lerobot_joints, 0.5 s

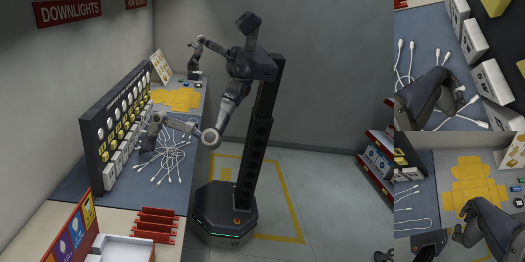R joints 92 88 -68 101 97 -100 54, 357 -386 302, -27 51 -82, 69 -49 -53, 10, tips 17 29 106, 18 65 108, 6 43 75, -10 41 66, -21 39 59. L joints 54 46 -77 80 30 -75 127, 576 284 40, 46 -47 -76, 0 -85 52, 1, tips 18 -36 105, 19 -57 108, 6 -45 63, -10 -42 56, -22 -42 51. Torso joints 644. Base. Camera 227 1400 850, 3 -86 -50, -99 -8 8
{"right_j1.pos": 92.2, "right_j2.pos": 88.3, "right_j3.pos": -67.8, "right_j4.pos": 101.0, "right_j5.pos": 97.1, "right_j6.pos": -99.5, "right_j7.pos": 53.9, "right_grip.pos": 10, "right_thumb_x.pos": 17.3, "right_thumb_y.pos": 29.4, "right_thumb_z.pos": 106.1, "right_index_x.pos": 17.7, "right_index_y.pos": 64.9, "right_index_z.pos": 107.6, "right_middle_x.pos": 6.1, "right_middle_y.pos": 43.1, "right_middle_z.pos": 74.6, "right_ring_x.pos": -9.6, "right_ring_y.pos": 40.6, "right_ring_z.pos": 65.9, "right_little_x.pos": -21.1, "right_little_y.pos": 39.0, "right_little_z.pos": 59.4, "left_j1.pos": 54.1, "left_j2.pos": 46.4, "left_j3.pos": -76.9, "left_j4.pos": 80.2, "left_j5.pos": 29.6, "left_j6.pos": -75.1, "left_j7.pos": 126.8, "left_grip.pos": 1, "left_thumb_x.pos": 18.2, "left_thumb_y.pos": -35.6, "left_thumb_z.pos": 105.4, "left_index_x.pos": 18.5, "left_index_y.pos": -57.2, "left_index_z.pos": 107.8, "left_middle_x.pos": 6.2, "left_middle_y.pos": -45.0, "left_middle_z.pos": 63.0, "left_ring_x.pos": -10.3, "left_ring_y.pos": -42.3, "left_ring_z.pos": 55.9, "left_little_x.pos": -21.9, "left_little_y.pos": -41.7, "left_little_z.pos": 50.8, "t1.pos": 644.0, "forward.pos": 0.0, "left.pos": 0.0, "turn_left.pos": 0.0}

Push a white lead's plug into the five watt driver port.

{"right_j1.pos": 92.3, "right_j2.pos": 88.2, "right_j3.pos": -67.8, "right_j4.pos": 101.1, "right_j5.pos": 97.1, "right_j6.pos": -99.5, "right_j7.pos": 53.9, "right_grip.pos": 10, "right_thumb_x.pos": 17.5, "right_thumb_y.pos": 29.9, "right_thumb_z.pos": 105.6, "right_index_x.pos": 17.1, "right_index_y.pos": 64.7, "right_index_z.pos": 107.9, "right_middle_x.pos": 6.0, "right_middle_y.pos": 43.2, "right_middle_z.pos": 74.2, "right_ring_x.pos": -10.2, "right_ring_y.pos": 40.5, "right_ring_z.pos": 65.5, "right_little_x.pos": -20.8, "right_little_y.pos": 39.0, "right_little_z.pos": 59.4, "left_j1.pos": 52.2, "left_j2.pos": 46.8, "left_j3.pos": -75.9, "left_j4.pos": 77.3, "left_j5.pos": 30.1, "left_j6.pos": -73.5, "left_j7.pos": 126.4, "left_grip.pos": 0, "left_thumb_x.pos": 20.2, "left_thumb_y.pos": -46.6, "left_thumb_z.pos": 100.4, "left_index_x.pos": 21.4, "left_index_y.pos": -45.2, "left_index_z.pos": 100.7, "left_middle_x.pos": 6.3, "left_middle_y.pos": -44.3, "left_middle_z.pos": 62.7, "left_ring_x.pos": -10.6, "left_ring_y.pos": -42.5, "left_ring_z.pos": 55.6, "left_little_x.pos": -21.4, "left_little_y.pos": -41.4, "left_little_z.pos": 51.1, "t1.pos": 644.0, "forward.pos": 0.0, "left.pos": 0.0, "turn_left.pos": 0.0}
